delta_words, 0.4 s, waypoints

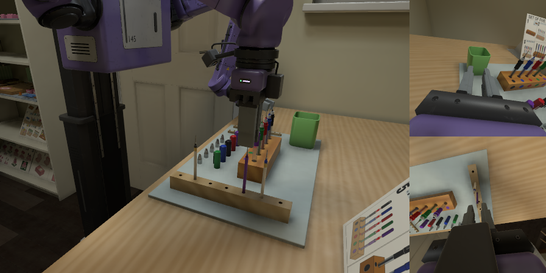R 83 174 434, 0 100 0, -43 0 -90, 19. L 218 224 849, 74 21 -64, -65 0 -76, 23. Base. Camera 333, 1 37 93, 100 -2 0

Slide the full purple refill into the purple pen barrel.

R right 1 down 38 L right 0 B500500500
